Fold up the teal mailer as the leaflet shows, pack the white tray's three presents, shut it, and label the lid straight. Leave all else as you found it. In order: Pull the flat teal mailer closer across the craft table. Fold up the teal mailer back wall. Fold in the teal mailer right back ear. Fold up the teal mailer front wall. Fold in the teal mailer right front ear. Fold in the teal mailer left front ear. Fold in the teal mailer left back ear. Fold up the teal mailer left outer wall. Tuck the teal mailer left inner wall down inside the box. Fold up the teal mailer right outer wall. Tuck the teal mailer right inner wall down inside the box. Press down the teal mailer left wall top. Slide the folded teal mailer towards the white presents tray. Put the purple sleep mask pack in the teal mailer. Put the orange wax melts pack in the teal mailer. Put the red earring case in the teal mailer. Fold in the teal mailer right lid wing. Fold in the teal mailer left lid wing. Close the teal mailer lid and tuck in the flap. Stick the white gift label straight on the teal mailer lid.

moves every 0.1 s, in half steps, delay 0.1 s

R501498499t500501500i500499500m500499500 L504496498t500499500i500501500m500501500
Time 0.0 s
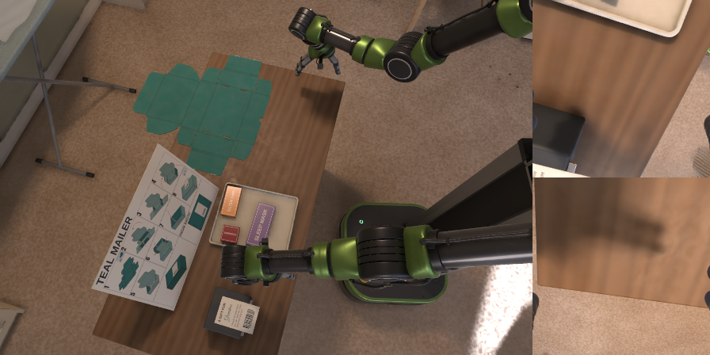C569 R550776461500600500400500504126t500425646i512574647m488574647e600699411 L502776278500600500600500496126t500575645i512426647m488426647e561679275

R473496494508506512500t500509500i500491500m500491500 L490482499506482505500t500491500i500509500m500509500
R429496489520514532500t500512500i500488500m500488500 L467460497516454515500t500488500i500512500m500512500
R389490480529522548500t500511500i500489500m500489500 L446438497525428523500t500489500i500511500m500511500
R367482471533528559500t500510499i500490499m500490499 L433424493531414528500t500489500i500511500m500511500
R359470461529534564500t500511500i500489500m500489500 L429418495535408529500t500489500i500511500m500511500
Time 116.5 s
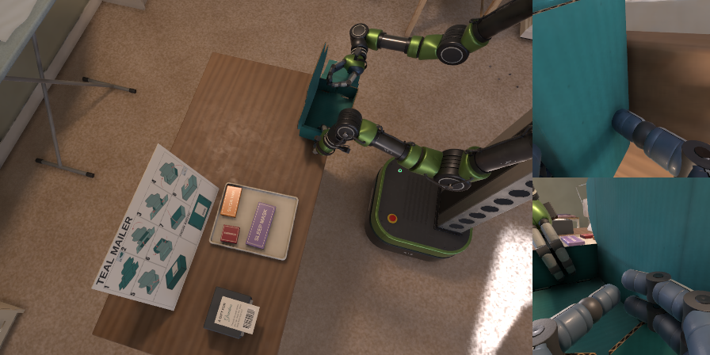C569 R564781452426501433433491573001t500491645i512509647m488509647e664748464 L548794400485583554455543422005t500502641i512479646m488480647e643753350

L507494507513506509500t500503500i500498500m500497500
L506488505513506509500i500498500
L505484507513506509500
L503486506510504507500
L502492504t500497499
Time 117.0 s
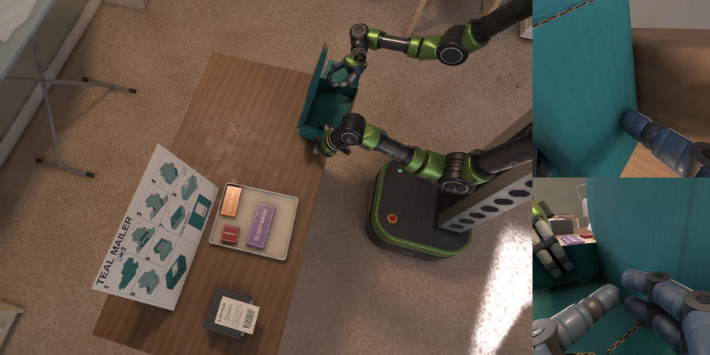C569 R564781452426501433433490573001t500491645i512509647m488508647e665749464 L549792400483578561450547427015t500508642i512475646m488477647e646754348

L500502503
L500510503t500496499i500502499
L502516504t500495499m500501499
L502518504
L500514503497500503500t500494498
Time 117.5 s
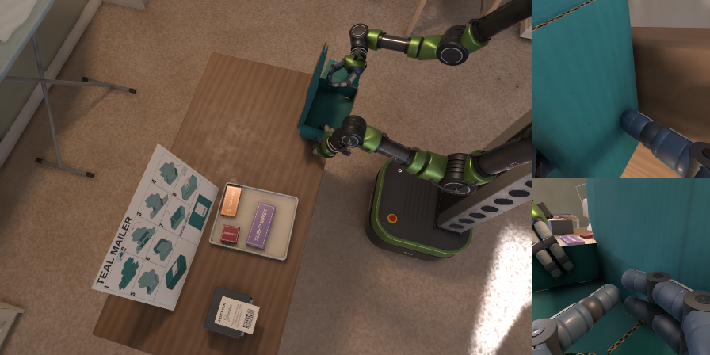C569 R564781451426501433433491573001t500491645i512509647m488508647e665749464 L548794400483576562450547428013t500506642i512475646m488477646e647754348

L501510501492500503500
L501508501489500503500i500503500
L501508501486500504500t500496499i500504500
L501508501486500504500
L501506499485500505500i500505499m500502500
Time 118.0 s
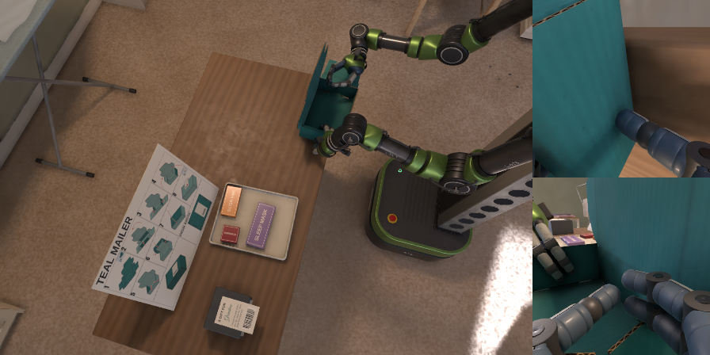C569 R564781452426501433433491573001t500491645i512509647m488509647e665749464 L548794400481580557449541425011t500504641i512475646m488476646e646754348

L501506499486500506500i500505499
L501506499486500506500t500498499i500505499
L500506497486500506500t500499499i500505499
L501506496485500505500
Li500505500
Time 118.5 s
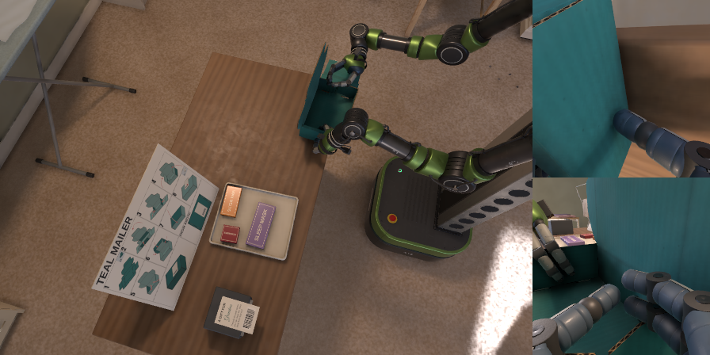C569 R564781452426501433433491573001t500491645i512509647m488509647e665749464 L548794399478584549448533421009t500503640i512476645m488477646e647754349

Lt500501500
L500504497
Li500505499m500499500
L500504497499500501500t500501501
Lt500501501
Lt500501501i500505499m500501500
Lm500503500
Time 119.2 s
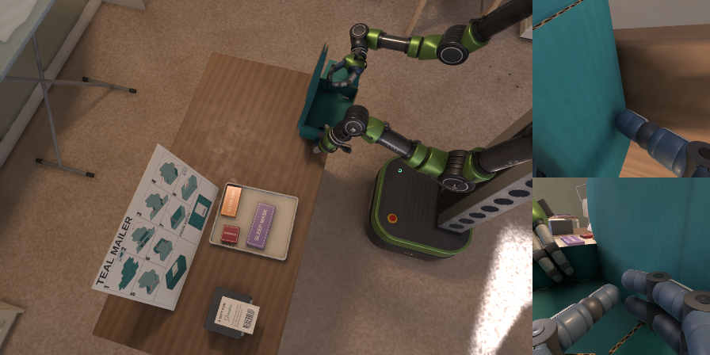C569 R564781452426501433433491573001t500491645i512509647m488509647e665749464 L548794399478585547447530420011t500504641i512476646m488477646e647754350

Lm500505500
L500508497
L498510496m500504500
L498514496
L500514494m500504500
L500514494i500504499m500504499
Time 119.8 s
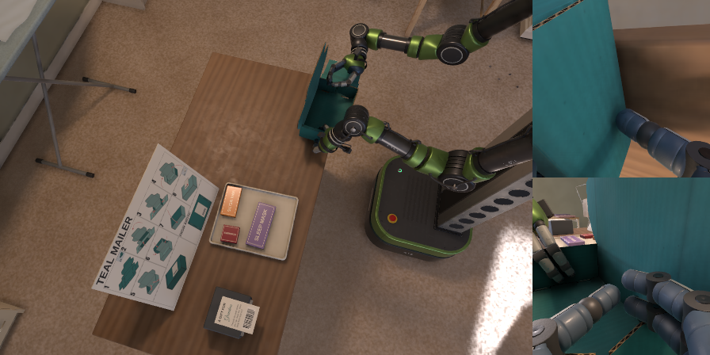C569 R564780452426501433433491573001t500491645i512509647m488509647e665748464 L548795399478585547447530420009t500505641i512477646m488480647e646754350

L500514494
hold
Lm500504499
hold
hold
Lt500514506i500500503m500494500
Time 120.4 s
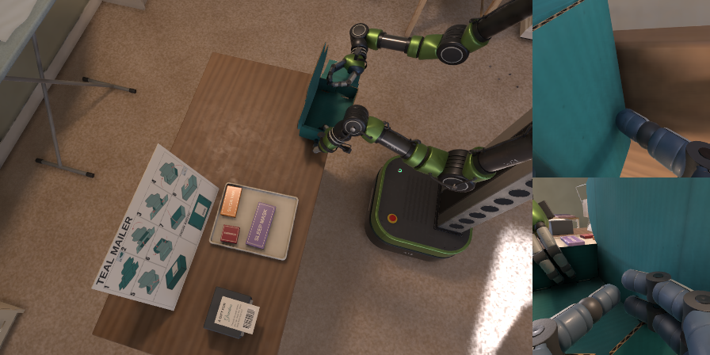C569 R564781452426501433433491573001t500491645i512509647m488509647e664748464 L548795400477586546448529420009t500505641i512477645m488481647e646754350

Lt500523508i500502503m500491500
Lt500514505i500505503m500489499
Lt500501500i500509501
Lt500494498i500514499m500501500
Li500517495m500506501
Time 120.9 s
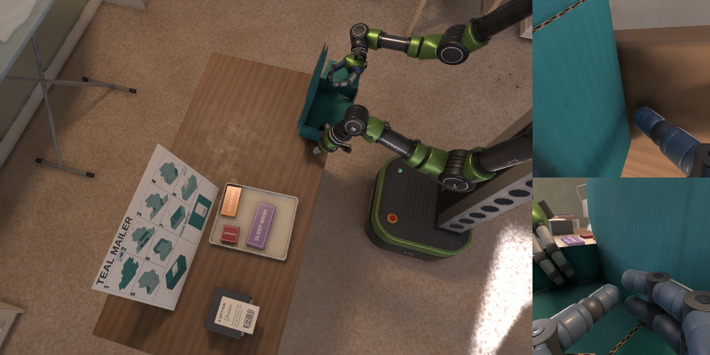C569 R564781452426501433433491573001t500491645i512509647m488509647e664748464 L548795400477586546448529420028t500517646i512474649m488470646e646754350

Li500515495m500507501
Lt500499499i500512495m500505500
Li500509496
Li500506496
Li500504497
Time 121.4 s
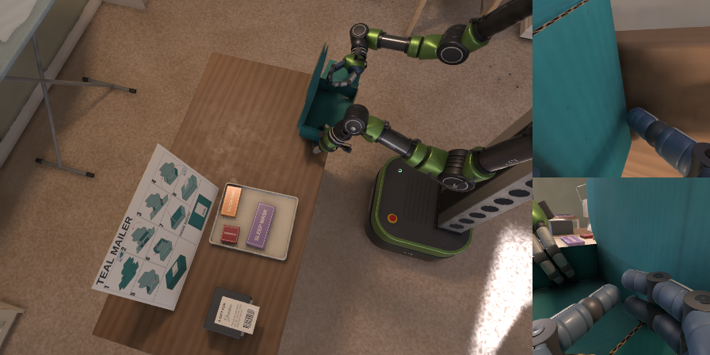C569 R564781452426501433433491573001t500491645i512509647m488509647e664748464 L548795400477586546448529420018t500513645i512479645m488477647e646754350

Li500502498
Li500502500
Li500502502
Li500505503
Li500509502
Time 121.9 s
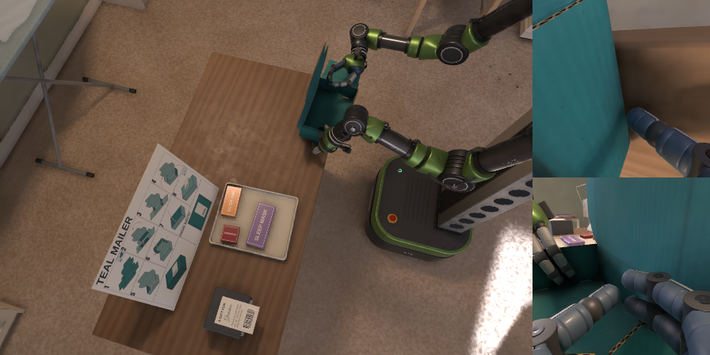C569 R564780452426501433433491573001t500491645i512509647m488509647e664749464 L548795399477586546448529420021t500513645i512474647m488477647e646754350

L500508494i500510502
L500504494i500513499m500502500
L498502493i500515497m500503500
L498500493i500513495m500502500
Li500505496m500500499
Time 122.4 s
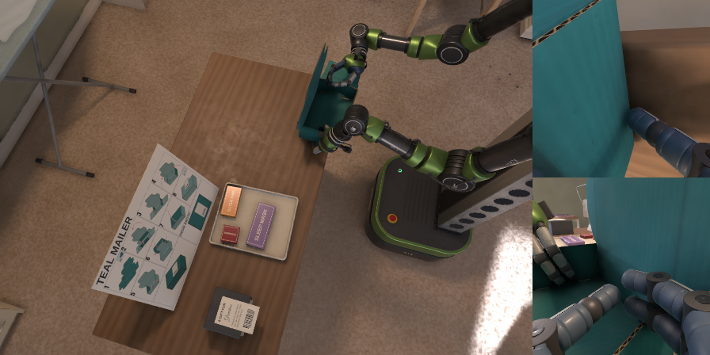C569 R564781452426501433433491573001t500490645i512509647m488509647e664749464 L548795400477586546448529420015t500513645i512482648m488479647e646754350

Li500497497m500499500
Li500491497
Li500490498
Li500489499
Li500494502
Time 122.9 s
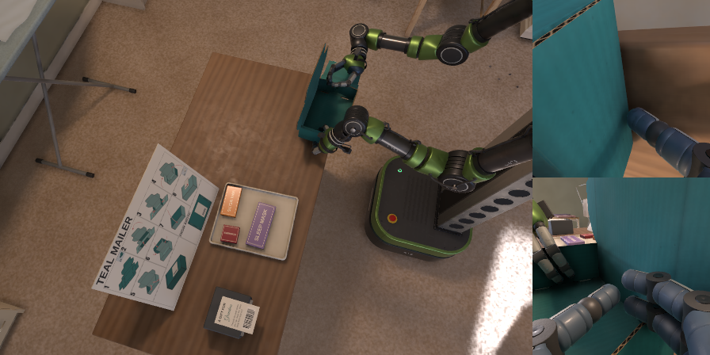C569 R564781452426501433433490573001t500490645i512509647m488509647e665749464 L548795399477586547447529420022t500513645i512472644m488477647e647754350

Li500501503
Li500506502m500502499
Li500508501m500503499
R499506499500500503500 Lm500504498
R499502499502500507500 Li500506499
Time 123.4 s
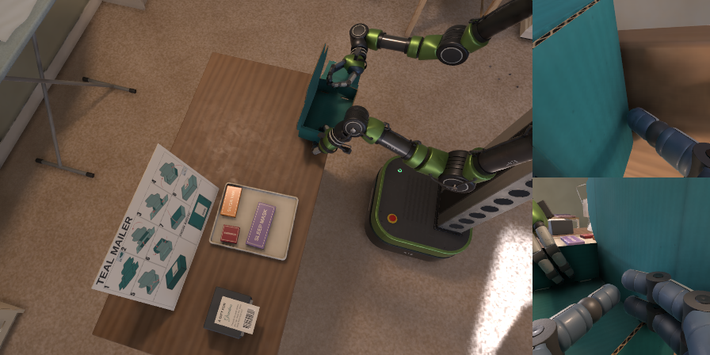C569 R564781452426501433433490573001t500490645i512509647m488509647e665749464 L548795399477585547447529420020t500513645i512474647m488477647e647754350

R499500499503500511500 Li500508499m500504499
R499496499505500513500 Li500509498m500503500
R499496499503500511500 Li500508498m500502501
R499498499503500508500 Lm500499501
Li500502499m500497501
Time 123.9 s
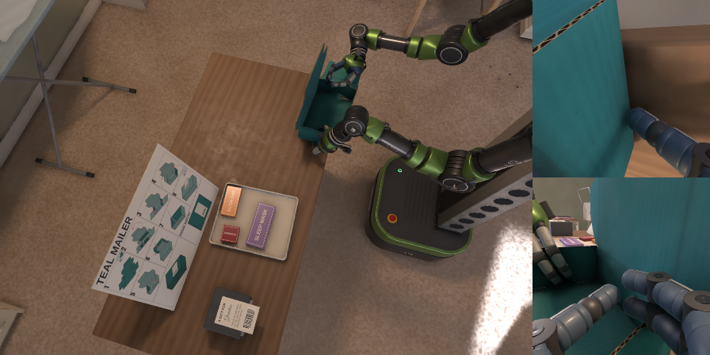C569 R563780452426498432433485573001t500490645i512509647m488508647e664749464 L548795399477586547447529420015t500513645i512481646m488480647e647754350

Li500499500
Rm500501500 Li500495500m500498500
Rt500499500 Li500493501
Li500493501
Li500497501
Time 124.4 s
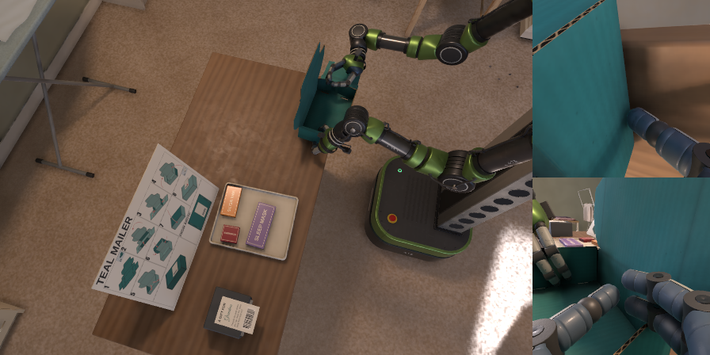C569 R563780452426498432434484573002t500490645i512509647m488509647e664748464 L548795399477586547447529420021t500513645i512473647m488477647e647754350

L501498499i500502500
Li500504499m500502499
Lt500499501i500505499m500501500
L500498497504500498500t500497501i500501500
Rm500500499 L497496497508500497500i500501500
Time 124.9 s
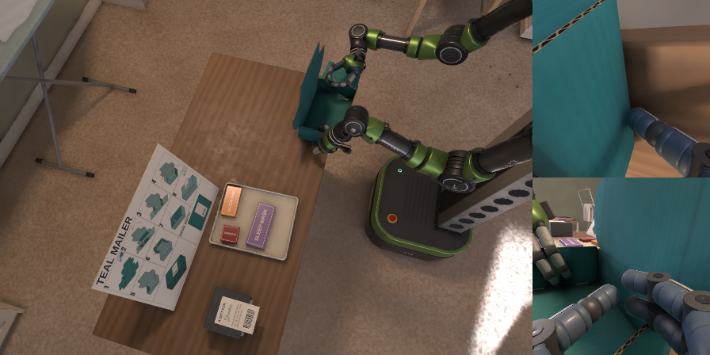C569 R563780452426497432434484573002t500490645i512509647m488510647e664748464 L548795399477585547447530420020t500512645i512474647m488477647e647754350

Rt500499500 L496494496513500495500t500495500
L494494497514500494500t500495500
L494494497514500494500t500499499i500503499m500503499
L494494497514498494500t500496497i500506498m500506498
Lt500495497m500507498
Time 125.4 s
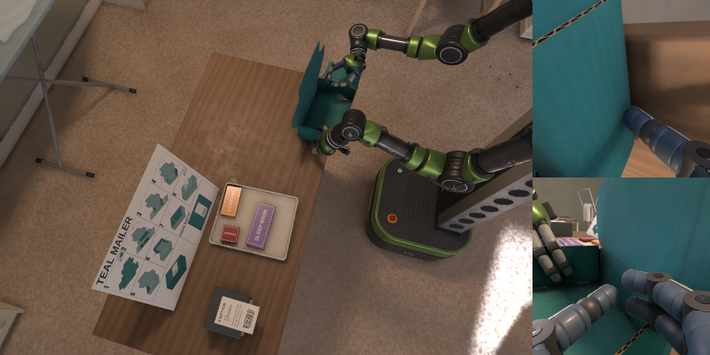C569 R563780452426498432434484573003t500489645i512509647m488510646e664748464 L547794399480582554449538423017t500510646i512474647m488477647e645754349

Rm500499500 Li500505499m500506498
L500498497504500498500i500503500m500504499
Lt500494498
Rm500499500 Li500502500
Rt500501500
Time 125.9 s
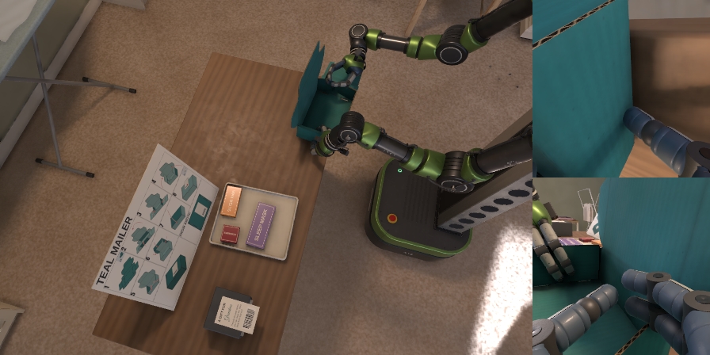C569 R563780452426497432434484573003t500490645i512509647m488510647e664749464 L546794399481581555450541423016t500510645i512476646m488478647e645754349

hold
Rm500499500
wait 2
L501502499
Rm500498500 L501508499
L501514499
L501516499
L503512500
L503512500
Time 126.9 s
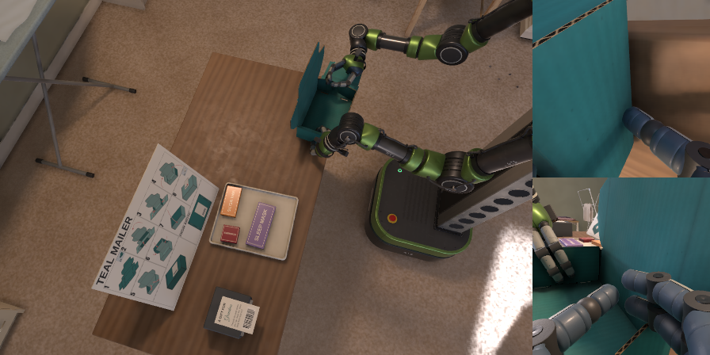C569 R563780452426497432434484573003t500490645i512509647m488510647e664748464 L546795399481581556450541424015t500509645i512476646m488478647e645754349

hold
hold
hold
L504512498t500494497i500506499m500504498
Lt500490495i500509498m500508497
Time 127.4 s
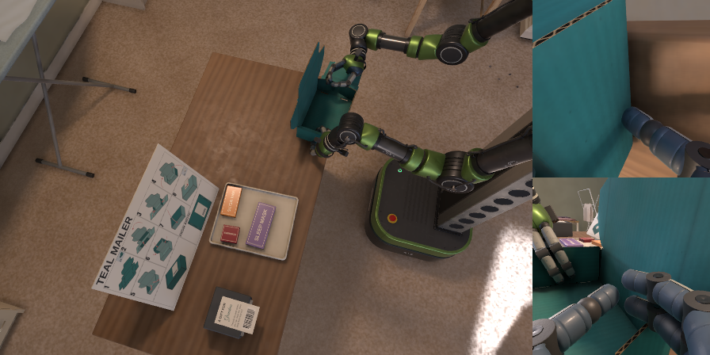C569 R563780452426497432434484573002t500490645i512509647m488509647e664748464 L546795399481581555450541423015t500509645i512475646m488479646e645754349

Rm500499499 Lt500488494i500511498m500510497
Lm500509498
Lm500507499
L503512500t500488494i500508499m500504499
hold
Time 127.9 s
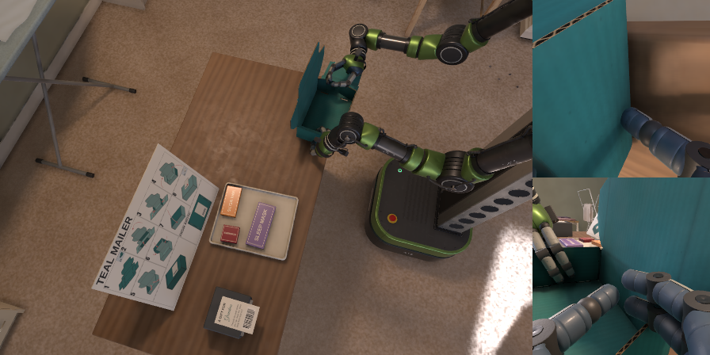C569 R563780452426497432434484573002t500490645i512509647m488509646e664748464 L546795399480582554451540423010t500508644i512478645m488483645e645754349

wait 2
L504514498t500490496i500506499m500503499
L504518498t500491497i500505500m500502500
L504520498t500492497m500501500
Rt500500501 L504522498t500493497i500504500m500501500
Li500506499m500503499
Lt500494498
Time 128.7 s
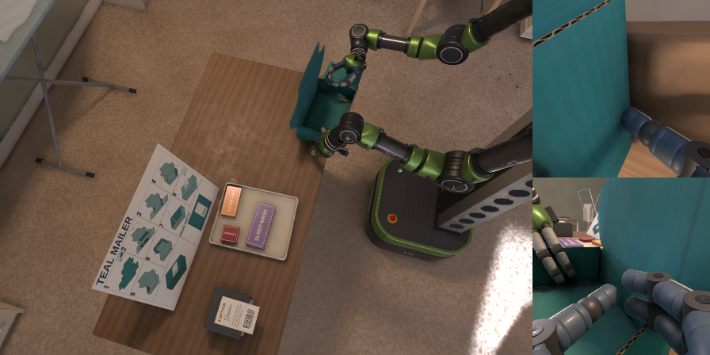C569 R563780452426497432434484573003t500489646i512509647m488509646e664748464 L546796399480581555451540423012t500507644i512475646m488481646e645753349

Li500507499m500503499
Rt500500499 Lt500495498
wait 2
Li500506500
hold
Lt500493497i500508499m500504498
L503520500504504504500t500487494i500513497m500509497
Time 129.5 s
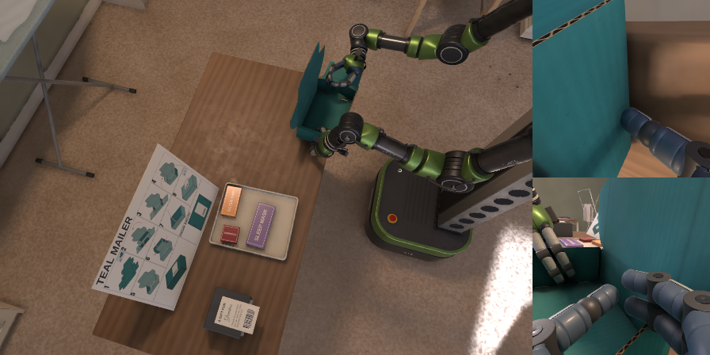C569 R563780452426497432434484573002t500489645i512509647m488509646e664748464 L546796399481581555451540423012t500507644i512475646m488481646e644753349

L501518501508504510500t500484492i500516496m500511496
L499516501509504514500
L497514503511504518500
L494512503514504521500m500509497
Rt500501500 L493510502514504523500
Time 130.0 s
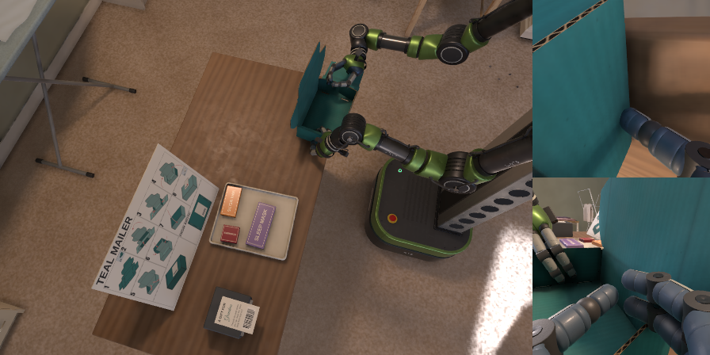C569 R564780452426497432434484573002t500489645i512509647m488508646e664748464 L546796399475579556449538423009t500507643i512479644m488484645e647754348

Rm500501501 L493510502
hold
hold
Rm500502501
hold
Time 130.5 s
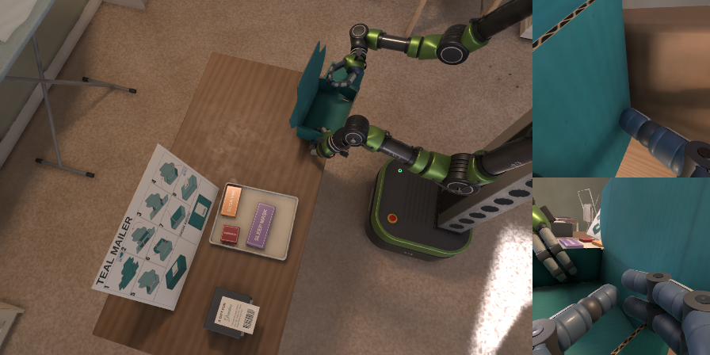C569 R564780452426497432434483573002t500490645i512509647m488508647e664748464 L545795399471577557447537424008t500506643i512480644m488483645e649755347

hold
Rm500502500
Lt500483490i500513497m500512495
L499518501t500482490
L499522501
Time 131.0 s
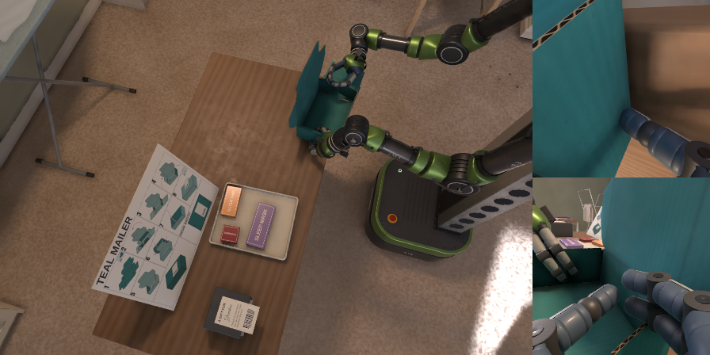C569 R564780452426497432434483573002t500490645i512509647m488509646e664748464 L545795399471577557447537424007t500506643i512481643m488483645e649755347

L499524501
Rt500499500
L497526500
hold
hold
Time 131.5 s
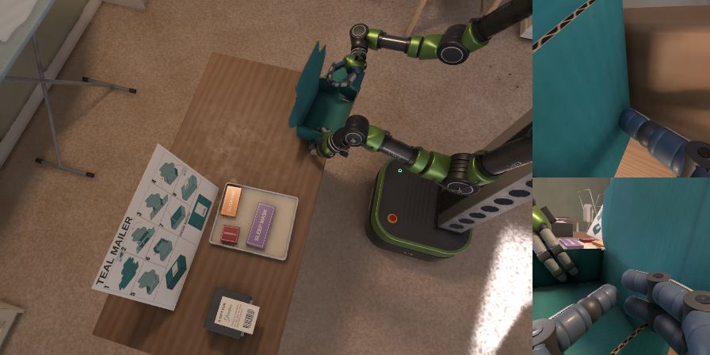C569 R564780452426497432434483573003t500489645i512509647m488509646e664748464 L545795399471577557447537424007t500506643i512481643m488483645e649755348

Rm500502501
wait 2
L501518499t500491496i500506499m500507498
L503510497t500501500i500499500m500501500
Rt500501500 L503506497t500501500m500499500
L503496494t500502500i500498500m500497500
L505476494t500503500i500499500m500496500
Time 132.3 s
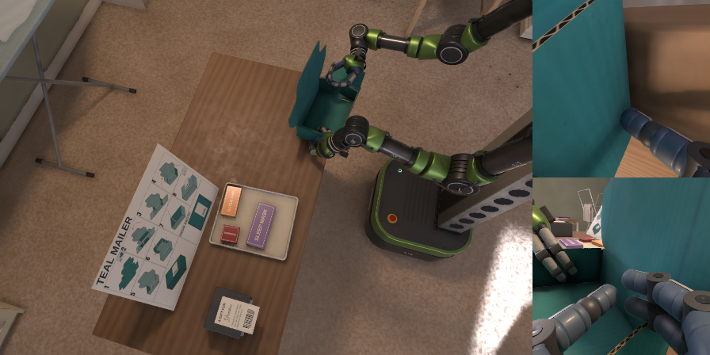C569 R563780452426497432434484573002t500490645i512509647m488509647e664748464 L545795400471576559446538425012t500508643i512476643m488481646e649755347

L507452493t500510501i500496501m500494500
L507432495t500516501i500493502
L506420497t500513502i500494503m500499501
Rt500499500 L504418498t500507501i500498502
Rm500501500 L504422498i500503501m500501500
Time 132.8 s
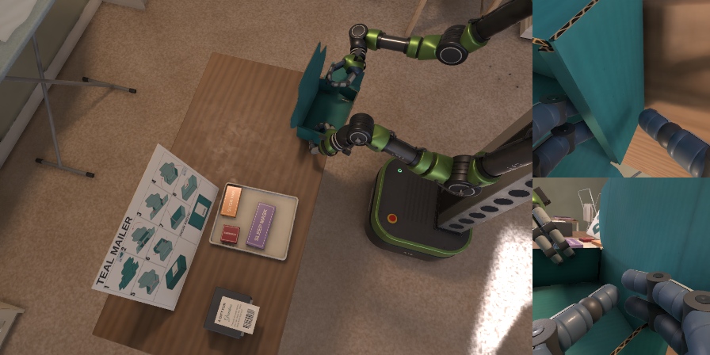C569 R563780452426497432434483573002t500490645i512509647m488510647e664749464 L545783399470574560444538426033t500524645i512470646m488477647e650755347

L504442498i500505500
Li500506500
Rt500499500 Lm500499500
hold
L500498500
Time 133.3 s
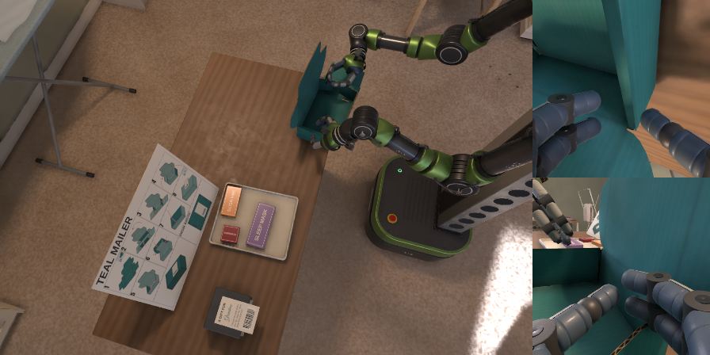C569 R563780452426497432434483573002t500490645i512509647m488509647e664748464 L546776399470574561444538426030t500524645i512477646m488477646e649755347

hold
Rt500498501
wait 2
L506484511493528510500t500497500i500503500m500503500
L510472525485558519500t500496500i500504500m500504500
L515470543480582528500t500496500m500504500
Rt500500499 L518482554476592532500t500496500i500504500m500504500
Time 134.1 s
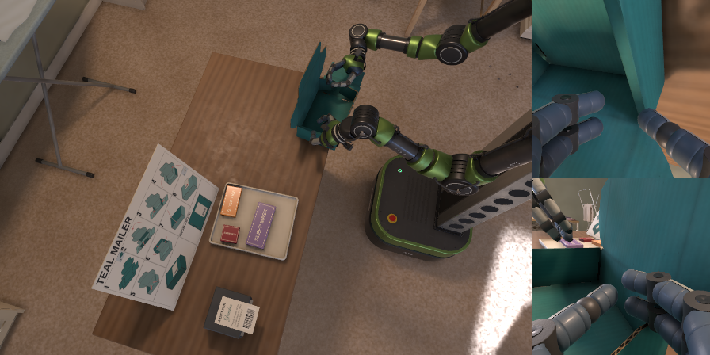C569 R563780452426497432434483573003t500489646i512509647m488509647e664748464 L547773402479575562426530439023t500520645i512480646m488480646e648754348

L520496561475594534500t500496500i500504500m500504500
L521508563475594534500t500496500i500504500m500504500
L520518561475596534500t500496500i500504500m500504500
Rt500499501 L518530557476592532500t500496500i500504500m500504500
L515552546481578526500t500496500i500504500m500504500
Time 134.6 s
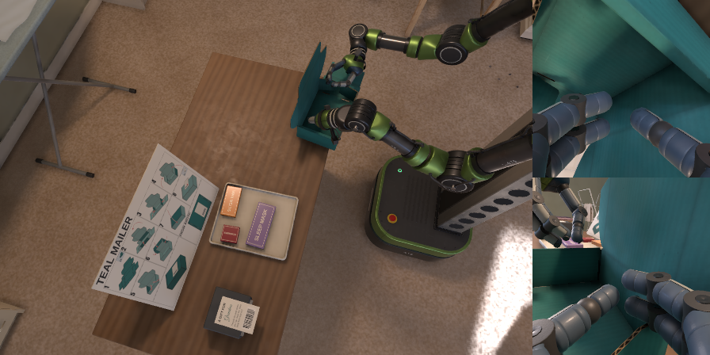C569 R563780452426497432434484573002t500490645i512509647m488509647e664748464 L551775414500583555400504494012t500515645i512485646m488486646e644753350

L510574533487558520500t500496500i500504500m500504500
L507586520492536512500i500504500m500504500
L505588507496518507500t500495498i500503499m500504499
L504572501t500499500i500502500m500502500
L501554499t500496498i500503499m500503499
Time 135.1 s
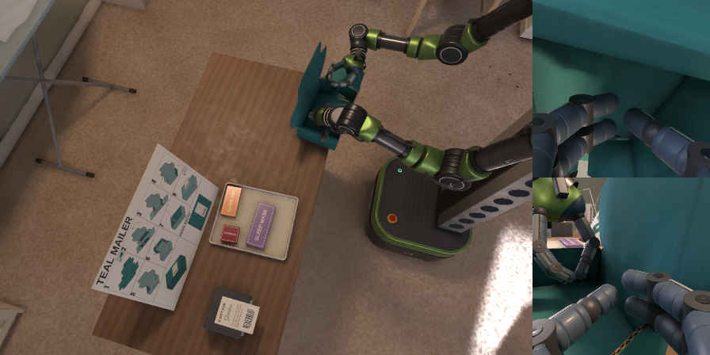C569 R563780452426497432434484573003t500489646i512509647m488509647e664749464 L553790418506587549402496520002t500509644i512490646m488491646e644753351

L501536499t500501501i500500501m500500501
Rt500501500 L501528499t500497499i500502499m500502499
L501520499t500503502i500498501m500499501
L501516499t500502501i500500501
L501516499i500499502
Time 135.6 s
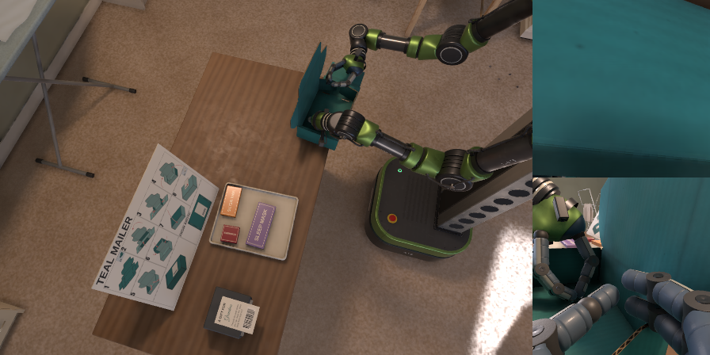C569 R563780452426497432434483573002t500490646i512509647m488510647e664748464 L553795418506587549402495520001t500510645i512492645m488491647e645753350

Rm500500501
Rt500499500 Li500498502
Li500497503
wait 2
R503480503m500500499 Li500497504
R507460507 Li500496504
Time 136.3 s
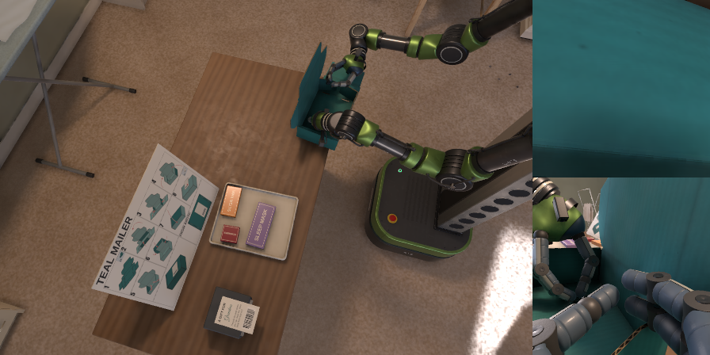C569 R563780452426497432434483573002t500490646i512509647m488509647e664748464 L553795418506587549402495520002t500510645i512492645m488491647e645753350

R519452520
R531460531
R542470543 Li500496504
R543476545 Li500495504
R533484535
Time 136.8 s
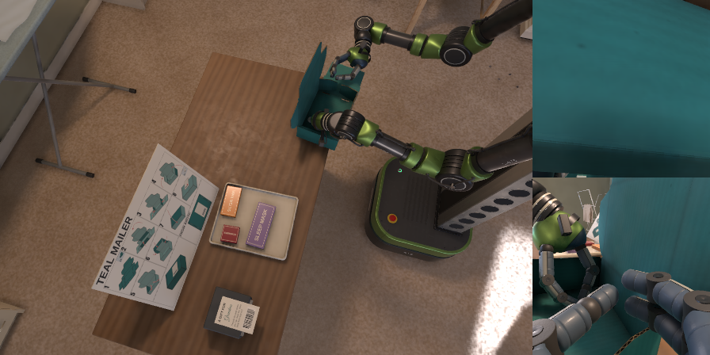C569 R568773457426498433434483573003t500489646i512509647m488509646e670750464 L553795418506587549402495520002t500510645i512492646m488491647e644753350

hold
hold
Li500494504
hold
hold
Li500494504
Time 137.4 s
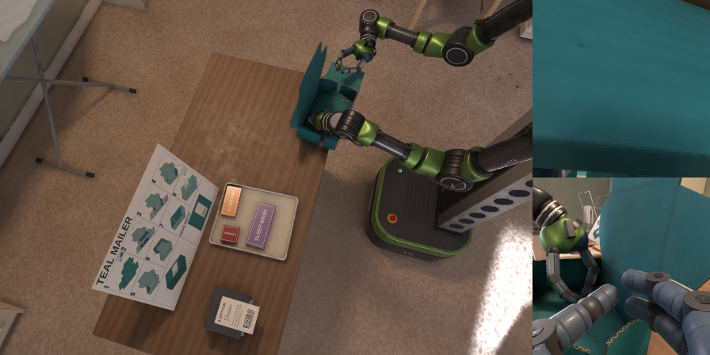C569 R571771460426497432434483573003t500489646i512509647m488509646e671751464 L553795418506587549402495520002t500510645i512491646m488491647e644753350

Li500493504
R499500499
R497500497
hold
Li500493504
hold
Li500492504
hold
R499496499503500503500t500496500i500504500m500504500
R496478496518504519500t500488500i500513500m500512500 L503518500496500502500
R491456492537506536500t500480500i500520500m500520500 L504518501492500503500
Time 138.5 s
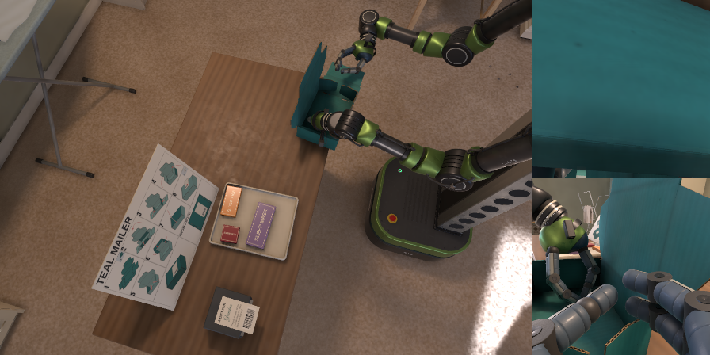C569 R571771460426497433434480573011t500485646i512513647m488513646e671751464 L552795418505587549402495520003t500510645i512491646m488491647e644753351

R487436491552508553500t500475500i500525500m500525500 L504518501487500505500i500492504
R484426491559508559500t500479500i500521500m500522500 L504518501487500505500
R481418494561508564500 L504518501486500506500
R480414495564508563500 L504518501487500505500
R480410498564506563500i500503500 L504518501490500505500
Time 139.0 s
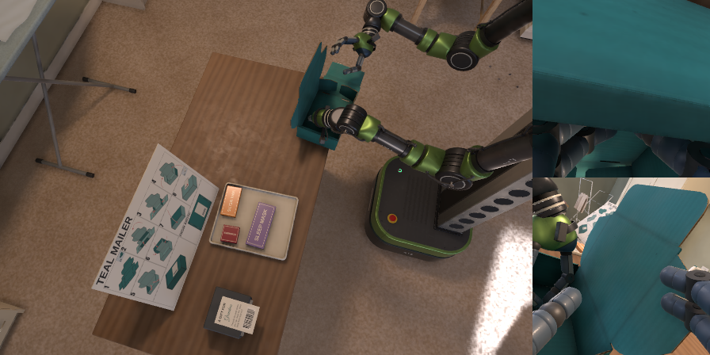C569 R568757459424494435454433559064t500459646i512539647m488540647e675753460 L553795419502591542402493521003t500510645i512491646m488491647e645753352

R479406500564506563500 L504518498
R479408500565504562500
R477420498567502561500
R484472494566500552500
R490530491567498542500
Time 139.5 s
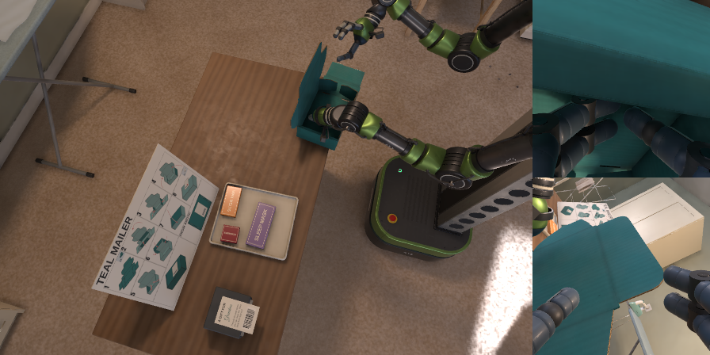C569 R563741459426493433490403522065t500458646i512541647m488541646e675753459 L553795419501592540402492521003t500510645i512491646m488491647e645753352

R498578487567496531500
R502600489568492524500
R507606490569490519500
R511610491569486517500 Li500491504
R515610492570482515500
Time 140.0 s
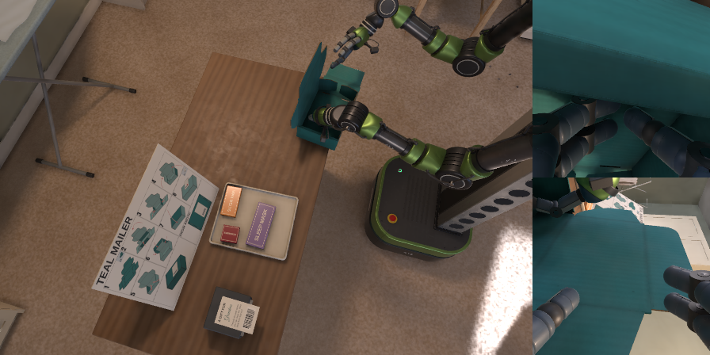C569 R564759457430511430507403477066t500458646i512541647m488541646e680754455 L553795419500592540403492521003t500510645i512491646m488491647e645753352

R520610496570480512500
R521608500571478508500
R524602500567476504500
R516580488542480487500
R506554470513486468500
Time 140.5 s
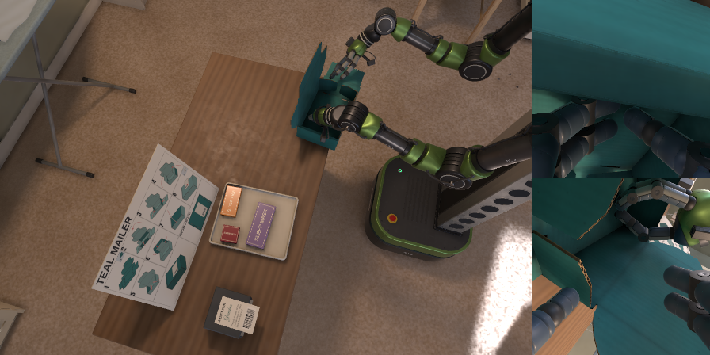C569 R568780457440539431518422440066t500458646i512541647m488541646e684755452 L553795419500592540403492521003t500510645i512491646m488491647e645753352

R492530452492494455500
R480512441485498454500
R469504436487500464500
R460500434
R450500442 Li500491504
